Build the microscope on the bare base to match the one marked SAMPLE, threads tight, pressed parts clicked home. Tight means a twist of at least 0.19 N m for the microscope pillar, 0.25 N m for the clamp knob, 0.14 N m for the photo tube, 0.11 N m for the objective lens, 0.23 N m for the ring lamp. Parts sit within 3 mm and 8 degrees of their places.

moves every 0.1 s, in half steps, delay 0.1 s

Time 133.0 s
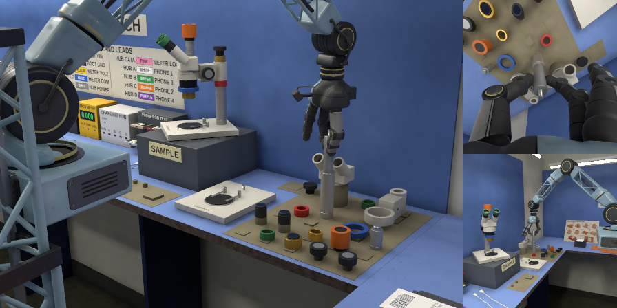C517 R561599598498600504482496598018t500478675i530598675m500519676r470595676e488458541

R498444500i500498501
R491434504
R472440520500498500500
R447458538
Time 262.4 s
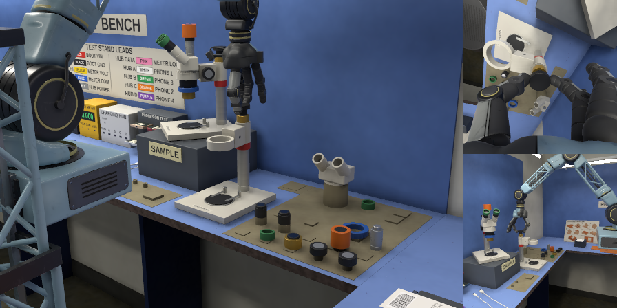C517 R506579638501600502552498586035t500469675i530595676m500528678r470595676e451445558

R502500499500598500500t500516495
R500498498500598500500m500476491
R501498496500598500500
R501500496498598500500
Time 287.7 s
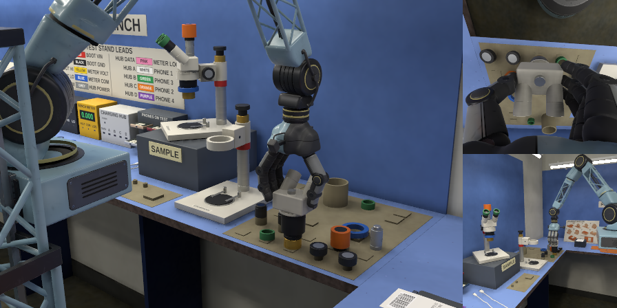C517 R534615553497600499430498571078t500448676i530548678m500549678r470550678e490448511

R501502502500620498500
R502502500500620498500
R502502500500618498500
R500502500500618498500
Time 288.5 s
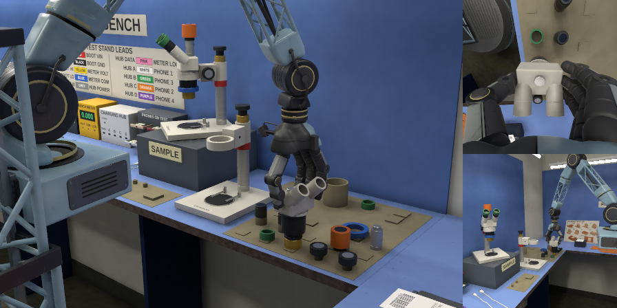C517 R534615554499600501579500562078t500448676i530548678m500549678r470550678e479447533

R502502499500616498500
R500502498500612498500
R500502498499612498500
R500502498499612498500
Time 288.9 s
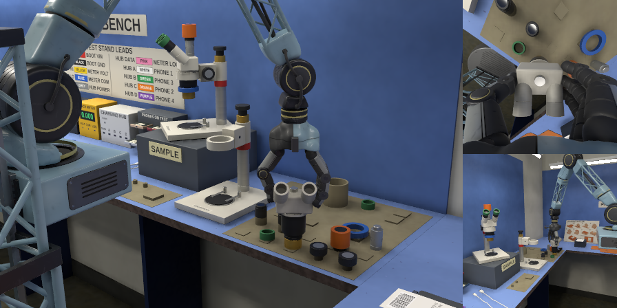C517 R535615554501600500597499475078t500448676i530548678m500549678r470550678e472449546

R500502500498612500500
R500502498500610500500
R500502498500610498500
R499502498499608498500
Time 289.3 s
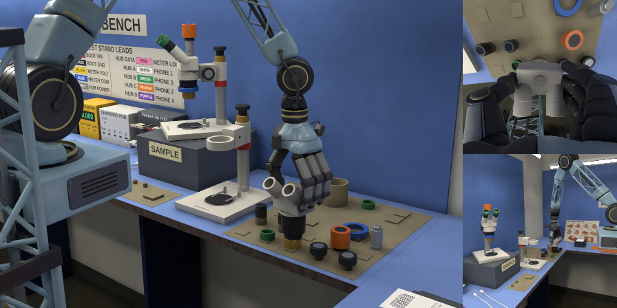C517 R535615554500600499557499418078t500448676i530548678m500549678r470550678e468451555

R498502500498604500500
R498502500500596500500
R500496498500562500500
R498492500
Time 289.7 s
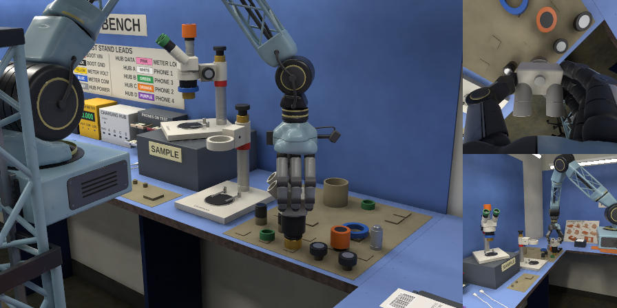C517 R535615553500600498480498402078t500448676i530548678m500549678r470550678e462457567

R500488500
R500486500500492500500
R500488500500456500500
R500492500500418500500
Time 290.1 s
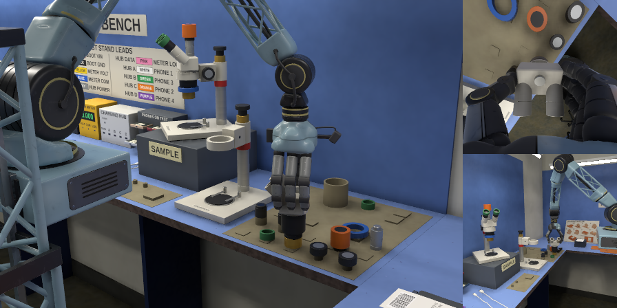C517 R535614553500600498478498402078t500448676i530548678m500549678r470550679e461457567

R500492498500398500500
R500492498500394500500
R500494502500392502500
R500494502500394502500
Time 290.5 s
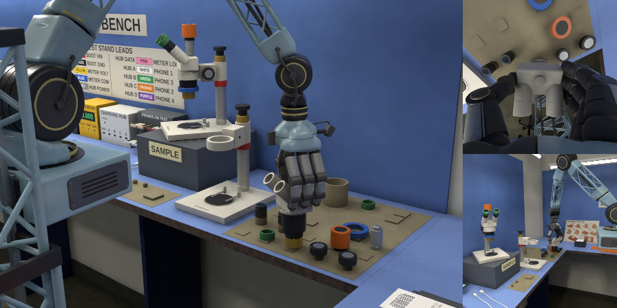C517 R535614553501600498541498409078t500448676i530548678m500549678r470550679e465452558

R500494500500394502500
R498492500500392500500
R498492501500390500500
R498494501500388502500e523490448
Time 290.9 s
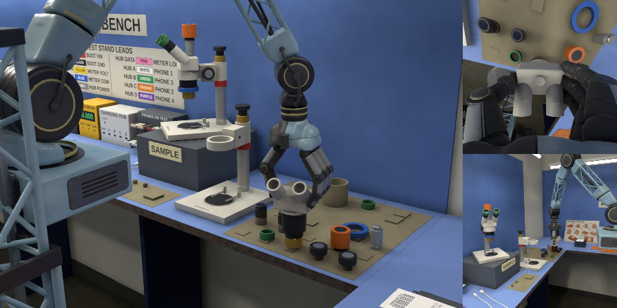C517 R535614553501600499593498464078t500448676i530548678m500549678r470550679e471448547

R498494500500388502500
R498494500500390502500
R499494498501390502500
R500494500500388502500
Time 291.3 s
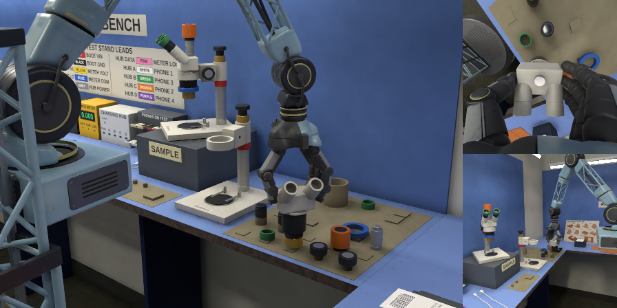C517 R534614554501600500591500541078t500448676i530548678m500549678r470550679e476446536

R500494500500384500500
R498492500500384500500
R497494497500384502500
R499494498500384502500
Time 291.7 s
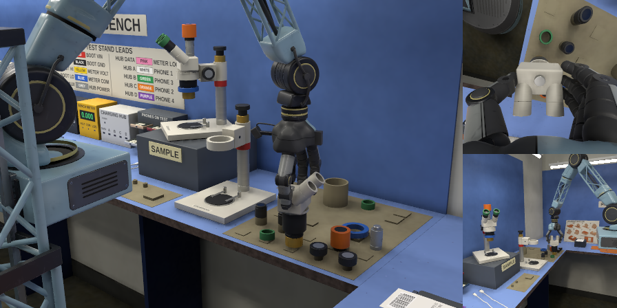C517 R534614554499600500532500595078t500448676i530548678m500549678r470550679e481446525

R500496500500384500500
R498494500500384500500
R499494498500384502500
R500494498500386502500
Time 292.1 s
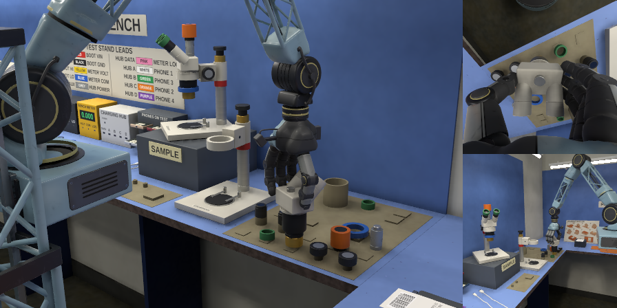C517 R534614553498600500451499587078t500448676i530548678m500549678r470550679e486447515

R500496498502386500500
R500494500502386500500e521512458
R498494500500388500500
R500496500500390500500
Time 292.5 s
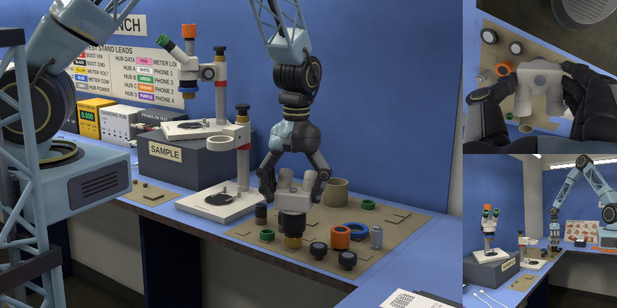C517 R534614553497600498403497523078t500448676i530548678m500549678r470550679e492449505

R500496500500390500500
R500496498500390500500
R500500500500392500500
R500504500501426502500
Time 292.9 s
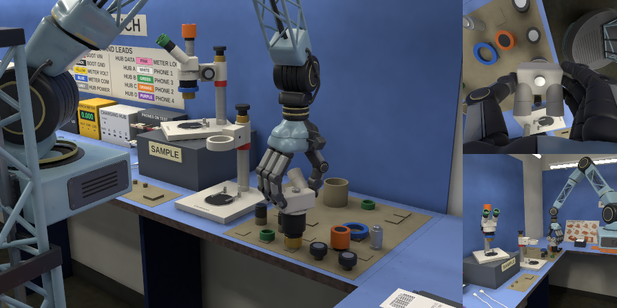C517 R534614553498600497416496447078t500448676i530548678m500549678r470550679e496452497

R500508500501468502500e521522474
Re512514486
hold
hold
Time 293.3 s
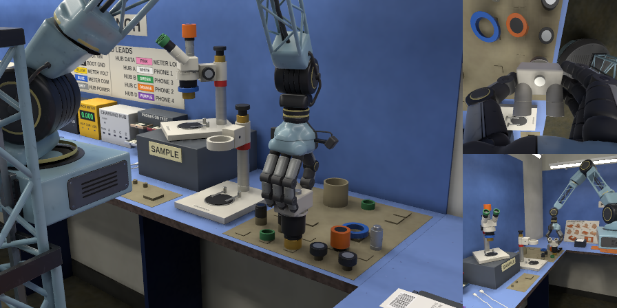C517 R534615553498600497438496421078t500448676i530548678m500549678r470550678e500456491

R498502500500542498500
R498502500500584498500
R498502501500610500500
R500502502502612500500
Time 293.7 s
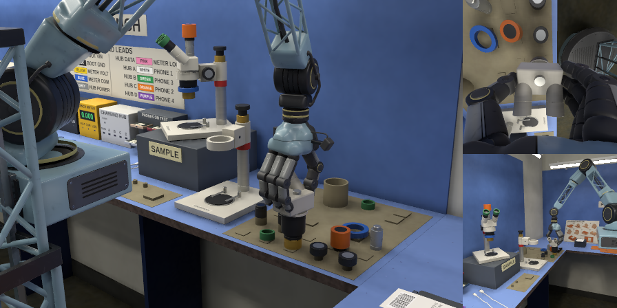C517 R534615553498600497419496441078t500448676i530548678m500549678r470550678e498454495

R500502500502612500500
R498502500500612498500
R498502501500614498500
R500502502500616498500
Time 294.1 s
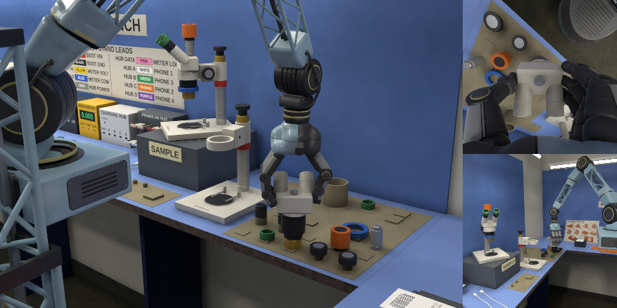C517 R534615553497600499401497517078t500448676i530548678m500549678r470550678e493450504

R500502500500618500500
R500502502500618500500
R500502502500618498500
R500502502500618498500
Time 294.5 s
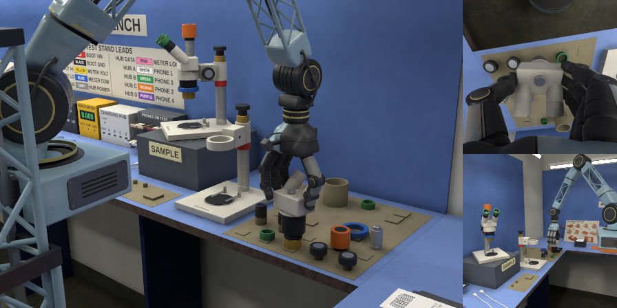C517 R534615553497600500446498584078t500448676i530548678m500549678r470550679e488448514

R500502500502616499500
R502502500502616499500
R502502500500616498500
R501502502500618500500
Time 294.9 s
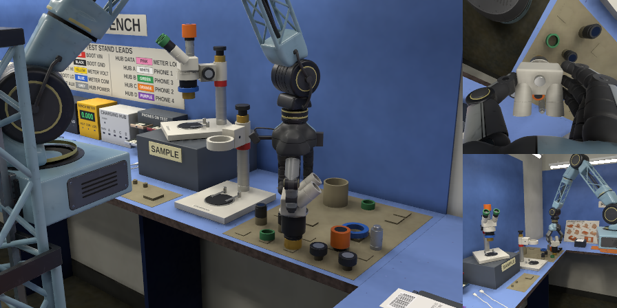C517 R534615553499600501536499593078t500448676i530548678m500549678r470550679e482446527

R502502500500618498500
R502502499500616498500r500482497
R502502499500616498500
R502502500500616498500
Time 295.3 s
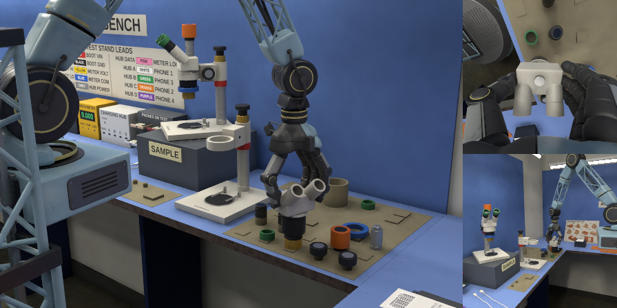C517 R534615554500600501589500545078t500448676i530548678m500549678r470550678e478447535

R502502499500616498500
R500502498500614498500
R500502498500612498500
R500502498498610500500
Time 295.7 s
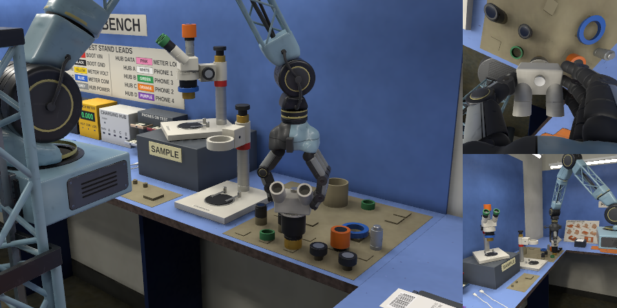C517 R535615554500600500593500464078t500448676i530548678m500549678r470550678e472449546

R500502498498610500500
R500502500498608500500
R499502498498606500500
R498502500500606500500
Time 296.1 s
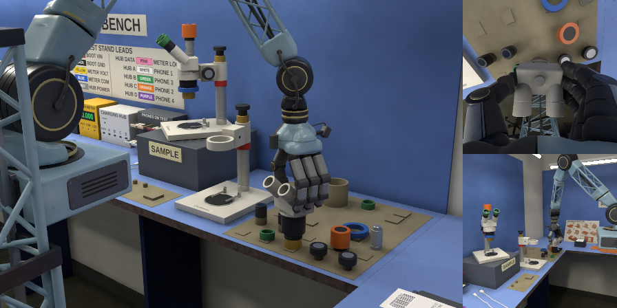C517 R535615553500600499532499405078t500448676i530548678m500549678r470550678e466454560

R498500500500598500500
R498496500500564500500
R500492500
R500488500
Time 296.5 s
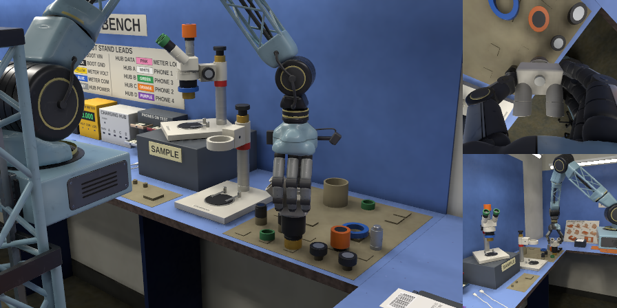C517 R535615553500600498477498403078t500448676i530548678m500549678r470550678e463457567

R500486500500492500500
R500486500500458500500
R500492500500418500500
R500494498500398500500
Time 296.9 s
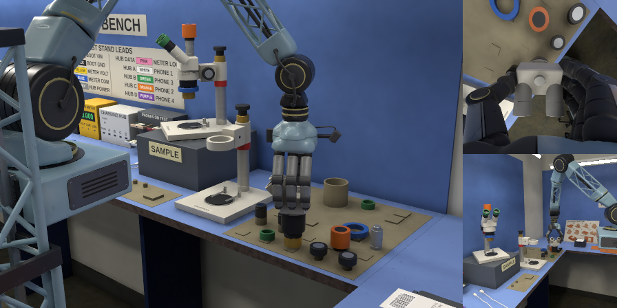C517 R535614554500600498486498401078t500448676i530548678m500549678r470550678e462456566

R500494500500394500500
R498492501500396500500
R500492502500396500500
R500494500500396502500
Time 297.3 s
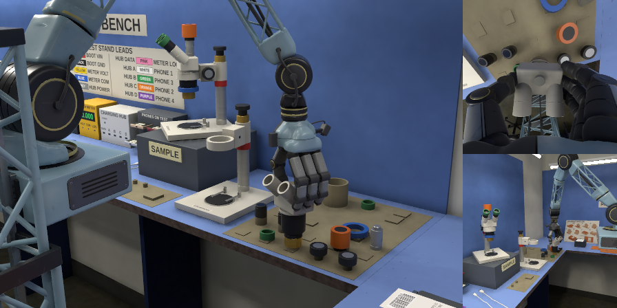C517 R535614554501600499564498423078t500448676i530548678m500549678r470550678e468450552

R500494500500396502500
R498496500500396500500
R498498500500404500500
R498502500500438500500
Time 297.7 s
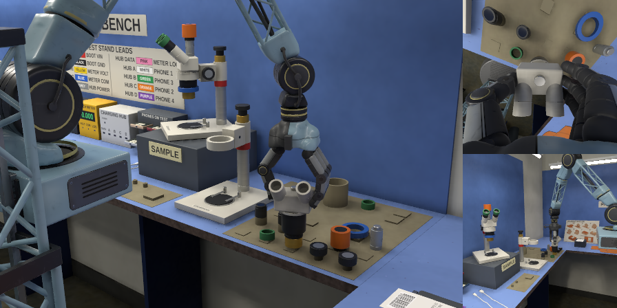C517 R535614554501600499598499478078t500448676i530548678m500549678r470550678e472448544

R500506500500482500500
R500504500500538500500
R500502500500582500500
R500502500500602500500
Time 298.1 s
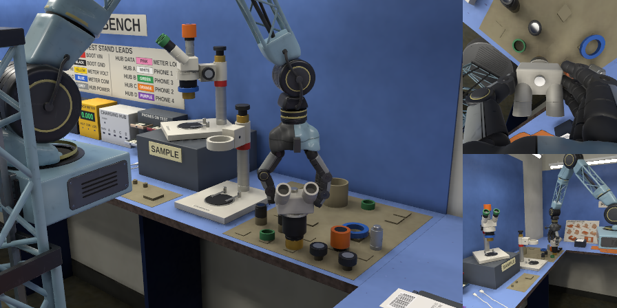C517 R535615553501600500600499496078t500448676i530548678m500549678r470550678e474448542

R498502500500606500500
R498502500500606500500
R498502500500606500500
R496502499500604500500e474528562
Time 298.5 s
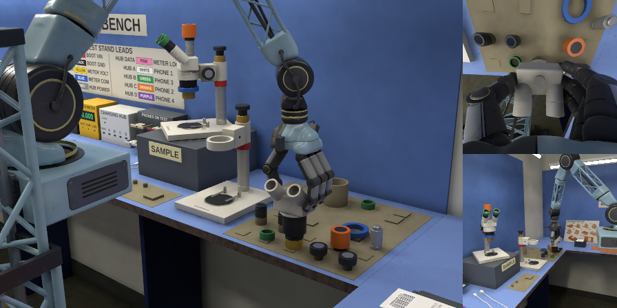C517 R535615553501600499564498423078t500448676i530548678m500549678r470550678e468451555

R496502499500604500500
R498502501500604500500
R498502501502598500500
R500502502502564500500
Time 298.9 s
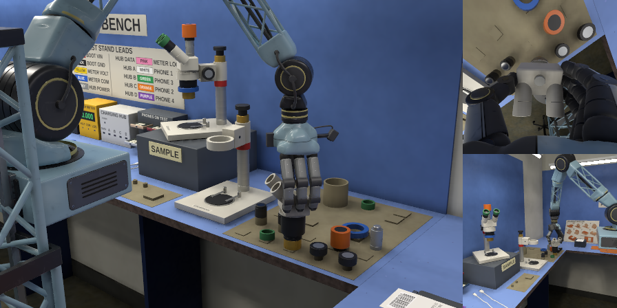C517 R535615553500600497505497400078t500448676i530548678m500549678r470550678e464456564

hold
hold
hold
R500488500
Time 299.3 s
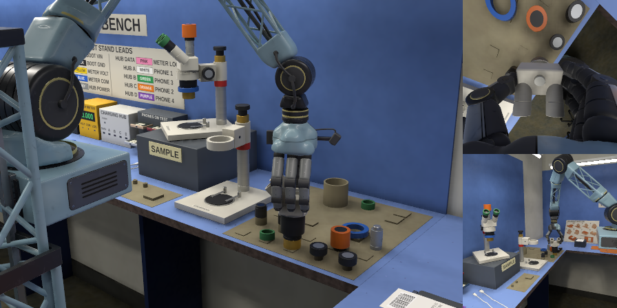C517 R535615553499600497477497403078t500448676i530548678m500549678r470550678e462458569

R500470500
R500444502
R494424507500496498500
R481414528500482500500
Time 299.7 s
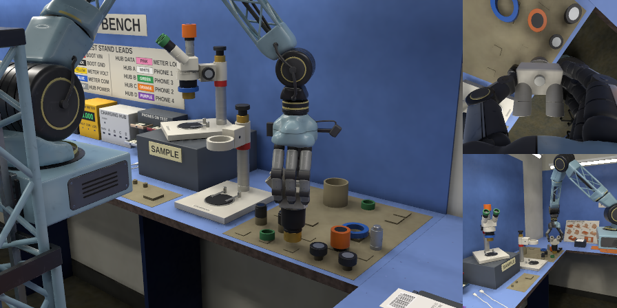C517 R535609554500600498477498403078t500448676i530548678m500549678r470550678e459455567

R468414554500468500500
R456412576500456500500
R450410584500450500500
R447406588500448500500
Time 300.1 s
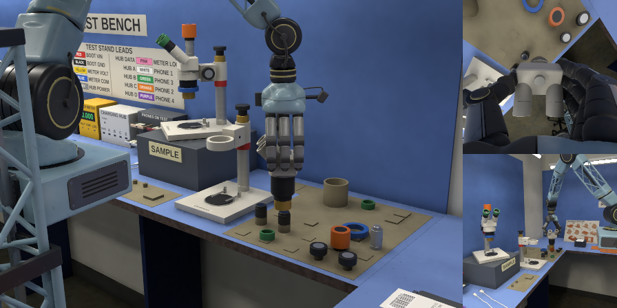C517 R528592565501600498501498400078t500448676i530548678m500549678r470550678e445445562

R447406588502450500500
R447408588501452502500
R443412587500456502500
R439418586500460502500
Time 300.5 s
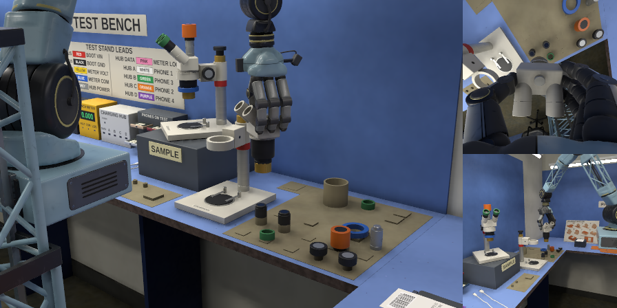C517 R516572585501600499538498408078t500448676i530548678m500549678r470550678e428435550

R431428584500460500500
R425450576502456500500
R422472565501454502500
R429488552501458502500
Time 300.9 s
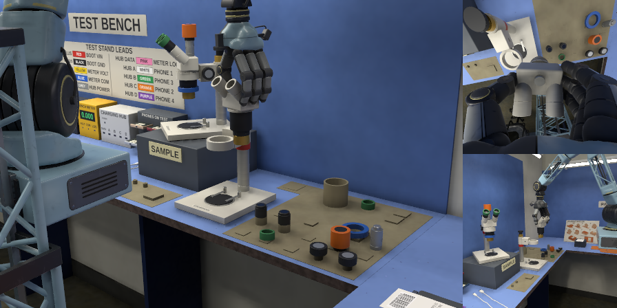C517 R503563599502600500561499421078t500448676i530548678m500549678r470550678e422431545

R442494541500464500500
R461494525502474500500
R476494514501484502500
R491494504
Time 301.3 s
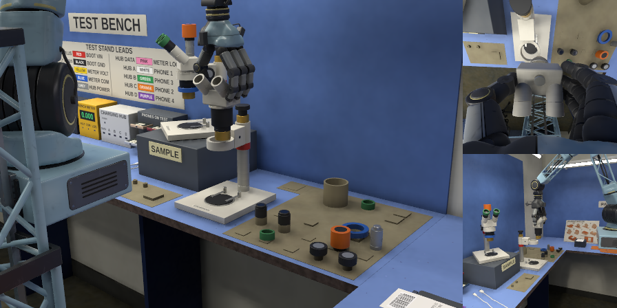C517 R492562606501600501578499438078t500448676i530548678m500549678r470550678e419430541

R496496501
R498496501500500500500
R498494500
hold
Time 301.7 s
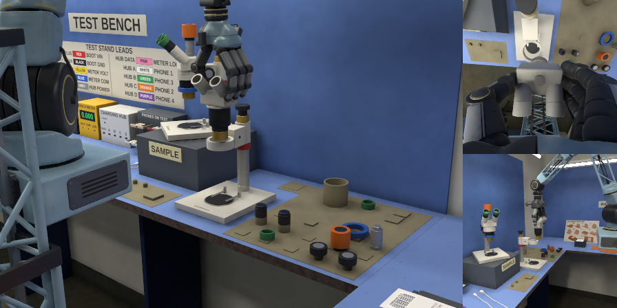C517 R491562607501600500579499438078t500448676i530548678m500549678r470550678e419430541

hold
hold
R499496510
R498500524500498500500
R498504541500496500500
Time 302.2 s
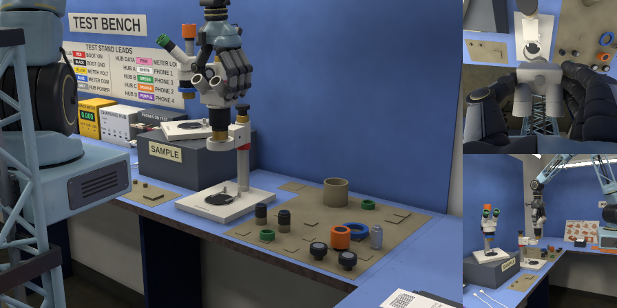C517 R491562608501600501579499438078t500448676i530548678m500549678r470550678e418430542

R496508548502496499500e494518540
R497514536e495516536
R497520520e499514527
R499528504e505512520
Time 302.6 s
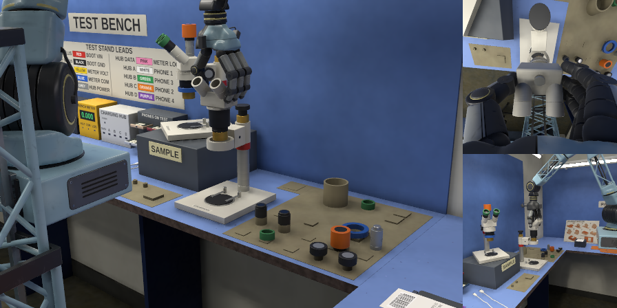C517 R491566616502600501580499440078t500448676i530548678m500549678r470550678e418433549

R500532498e508512518
R500528498
R500522500
R500510500
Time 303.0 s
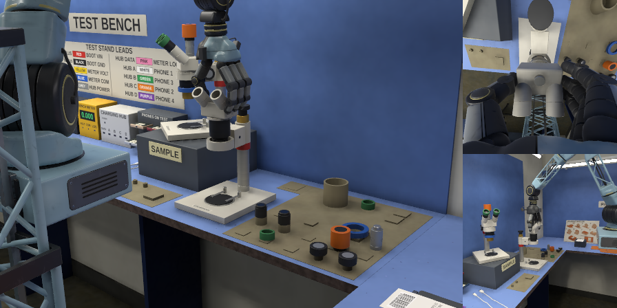C517 R491574616502600502580499440078t500448676i530548678m500549678r470550678e419436554

R498502500
hold
hold
R500494498
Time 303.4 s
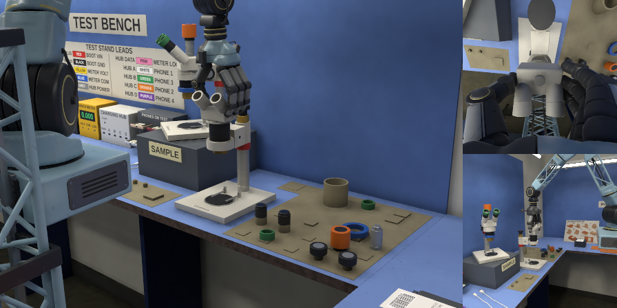C517 R491575616502600502580499440078t500448676i530548678m500549678r470550678e419436555

R501496496
R500496498
hold
hold
R500496500
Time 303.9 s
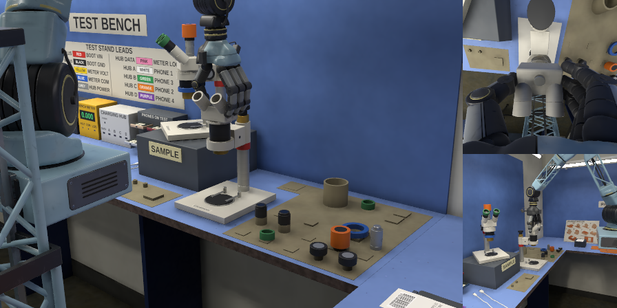C517 R491575616502600502580499440078t500448676i530548678m500549678r470550678e419436555

R500498500
R500500498
hold
R500496498
hold
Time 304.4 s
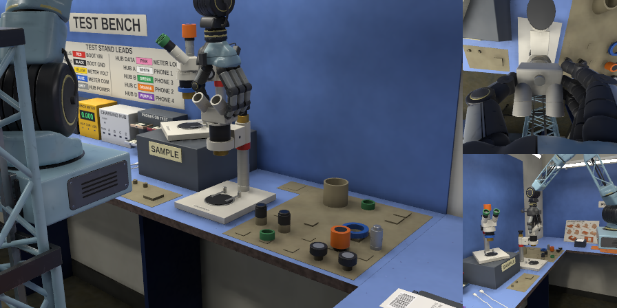C517 R491576616502600502580499440078t500448676i530548678m500549678r470550678e419437555

hold
R498504500
R499514498
R500530498
R500536500
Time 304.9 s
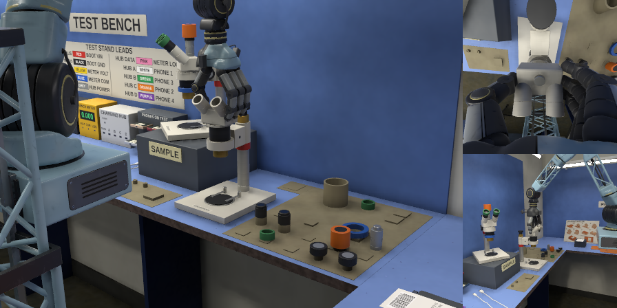C517 R491578616502600502580499440078t500448676i530548678m500549678r470550678e420437556

R500534500
R500524500
R500514498
R500508500
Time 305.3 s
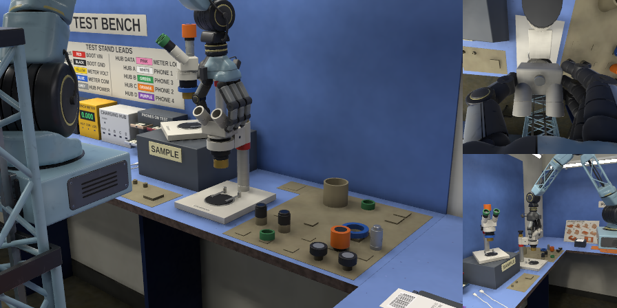C517 R491586616502600501580499440078t500448676i530548678m500549678r470550678e422440561

hold
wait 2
R499500498t500523497i500488499m500488499r500486498
Rt500508500i500496500m500496500r500495500
Rt500499500i500501500m500501500r500501500
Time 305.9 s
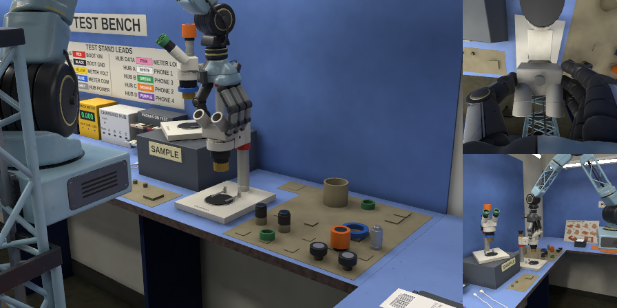C517 R491587616502600502580499440079t500447676i530548678m500549678r470550678e422441562

hold
Ri500501500m500501500r500501500
Rt500499500i500501500m500501500r500501500
Rt500498500i500503500m500503500r500503500
R500500500t500494500i500508500m500507500r500507500
Rt500490500i500510500m500509500r500509500
Rt500492500i500507500m500507500r500505500
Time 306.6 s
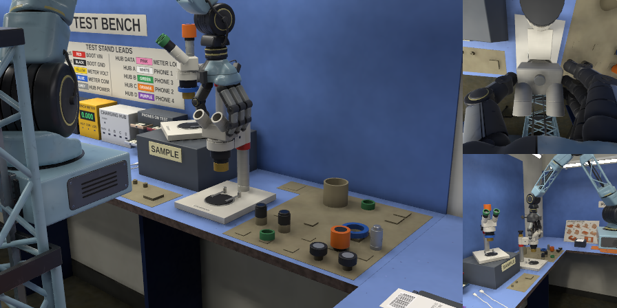C517 R491587616502600502580499440093t500441676i530556678m500557678r470558678e422441562

Rt500497500m500503500
hold
R500498500
R500488500
R500474500
